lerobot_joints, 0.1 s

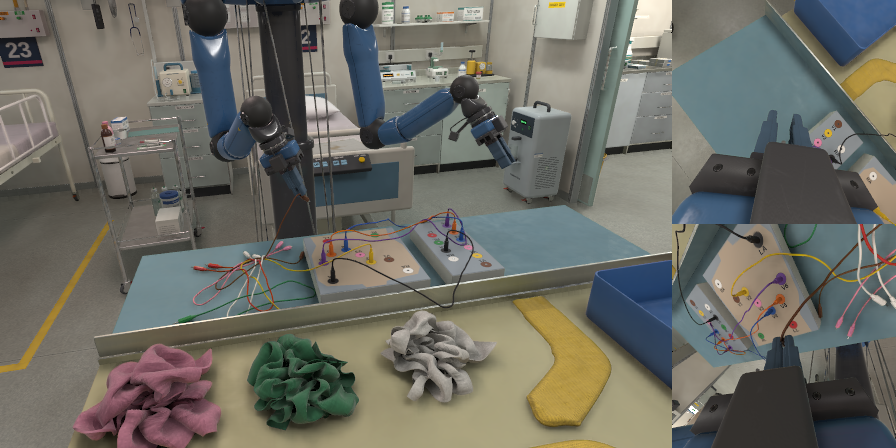R joints -19 -2 126 21 -109 49, 393 -26 218, 9 39 -91, -32 -86 -40, 5. L joints 42 3 122 0 -88 0, 429 531 254, 44 41 -80, 67 -74 -1, 21. Torso joints 837. Base. Camera 1484 -136 630, -89 17 -42, 20 98 -3
{"right_j1.pos": -19.1, "right_j2.pos": -1.8, "right_j3.pos": 125.5, "right_j4.pos": 21.2, "right_j5.pos": -109.1, "right_j6.pos": 48.5, "right_grip.pos": 5, "left_j1.pos": 42.0, "left_j2.pos": 3.0, "left_j3.pos": 122.1, "left_j4.pos": -0.3, "left_j5.pos": -88.3, "left_j6.pos": -0.1, "left_grip.pos": 22, "t1.pos": 836.5, "forward.pos": 0.0, "left.pos": 0.0, "turn_left.pos": 0.0}

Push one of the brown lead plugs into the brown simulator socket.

{"right_j1.pos": -26.5, "right_j2.pos": 0.2, "right_j3.pos": 128.3, "right_j4.pos": 16.1, "right_j5.pos": -108.7, "right_j6.pos": 48.3, "right_grip.pos": 0, "left_j1.pos": 42.0, "left_j2.pos": 3.1, "left_j3.pos": 122.0, "left_j4.pos": -0.3, "left_j5.pos": -88.2, "left_j6.pos": -0.1, "left_grip.pos": 22, "t1.pos": 836.5, "forward.pos": 0.1, "left.pos": -0.1, "turn_left.pos": 0.0}
